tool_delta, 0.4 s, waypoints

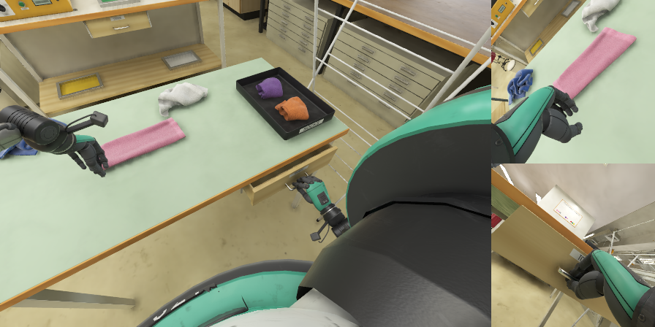R 215 685 399, -45 54 71, -29 -84 46, 0, tips 15 43 123, 22 50 125, 4 45 123, -13 47 122, -28 54 110. L -393 486 326, 11 97 -24, 41 -26 -88, 21, tips 16 -29 124, 21 -65 125, 4 -65 125, -13 -65 122, -28 -66 109. Base. Head -31 52. Camera 1374, 2 81 59, 100 -3 0

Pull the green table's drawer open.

R501475460500500501500t505534480i497476488m501495496r500500500l502496499 L500501500500500500501t500500500i500500500m500499500r500500500l500500500
